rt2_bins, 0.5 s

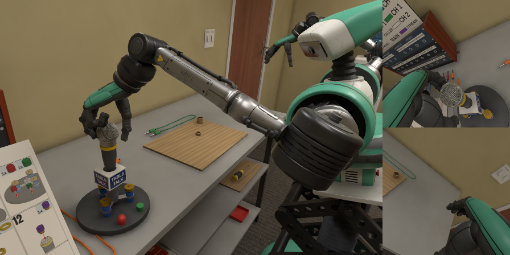R 395 -375 301, 0 0 -100, 100 0 0, 96, tips 15 -12 123, 21 106 124, 4 106 125, -13 107 122, -28 104 102. L 476 547 235, 0 0 -100, -92 -40 0, 58, tips 15 -13 124, 22 -90 125, 6 -83 125, -10 -40 66, -21 -39 59. Base. Camera 22 890 496, 51 -76 -40, -82 -57 4

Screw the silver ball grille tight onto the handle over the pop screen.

0 128 128 128 128 128 128 0 128 128 128 128 128 128 128 128 128 128 128 128 128 128 128 154 136 127 128 128 128 113 128 128 128 128 128 128 128 129 128 128 128 128 128 128 128 128 128 128
